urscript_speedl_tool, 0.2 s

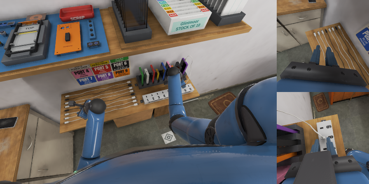R 337 762 523, 54 82 16, 28 1 -96, 26. L -337 670 271, -67 72 18, 26 0 96, 22. Base. Camera 839, 0 86 52, 100 0 0

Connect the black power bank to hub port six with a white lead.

speedl(in_tool([0.030, 0.010, -0.167, 0.00, 0.00, 0.00]), a=5) # right
rq_move(185) # right
speedl(in_tool([0.012, -0.021, 0.040, 0.11, 0.09, -0.07]), a=5) # left
rq_move(196) # left
set_base([0.000, 0.000, 0.00])
